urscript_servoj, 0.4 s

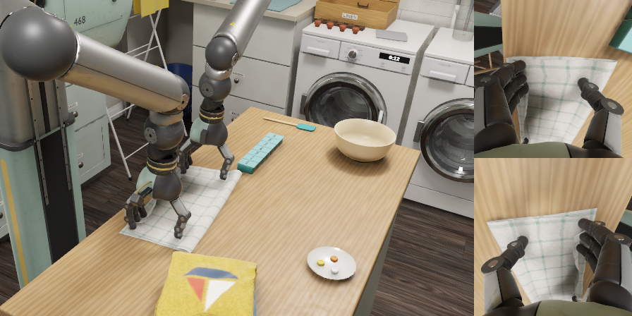R joints 95 34 -123 115 -62 -5 -17, 405 -170 22, -8 0 -100, -99 -9 8, 83, tips 0 -50 145, 23 46 147, 0 50 146, -23 47 146. L joints 93 21 -121 115 -61 -5 12, 379 84 22, -8 -1 -100, 98 18 -8, 83, tips 0 50 145, 23 -49 147, 0 -50 147, -23 -49 147. Torso joints 842. Base. Camera 915 -909 708, -36 79 -50, 89 44 6
servoj([1.6502, 0.5855, -2.1506, 2.0123, -1.0742, -0.0827, -0.2977]) # right
rq_move(88) # right
set_thumb([0.000, -0.050, 0.145]) # right
set_index([0.023, 0.046, 0.147]) # right
set_middle([0.000, 0.050, 0.146]) # right
set_ring([-0.023, 0.047, 0.146]) # right
servoj([1.6234, 0.3604, -2.1084, 2.0129, -1.0665, -0.0922, 0.2044]) # left
rq_move(88) # left
set_thumb([0.000, 0.050, 0.145]) # left
set_index([0.023, -0.049, 0.147]) # left
set_middle([0.000, -0.050, 0.147]) # left
set_ring([-0.023, -0.049, 0.147]) # left
set_torso([0.842])
set_base([0.000, 0.000, 0.0000])

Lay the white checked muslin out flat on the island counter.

servoj([1.6544, 0.5583, -2.1349, 1.9373, -1.1139, 0.0622, -0.3345]) # right
rq_move(56) # right
set_thumb([0.000, -0.062, 0.145]) # right
set_index([0.023, 0.055, 0.147]) # right
set_middle([0.000, 0.055, 0.146]) # right
set_ring([-0.023, 0.055, 0.147]) # right
servoj([1.6206, 0.3826, -2.0901, 1.9557, -1.0636, 0.0428, 0.1338]) # left
rq_move(61) # left
set_thumb([0.000, 0.060, 0.144]) # left
set_index([0.023, -0.054, 0.147]) # left
set_middle([0.000, -0.054, 0.147]) # left
set_ring([-0.023, -0.054, 0.147]) # left
set_base([0.000, 0.000, 0.0002])
